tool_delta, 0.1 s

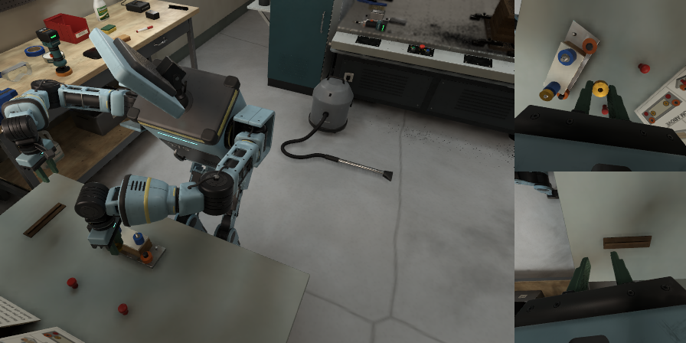R -721 821 797, 0 100 1, -23 1 -97, 37. L -405 836 518, -1 100 -1, -5 -1 -100, 26. Base. Camera 994, 1 71 71, 100 -1 0

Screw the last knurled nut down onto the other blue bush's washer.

R500500500 L515453498501500488475 B500500500
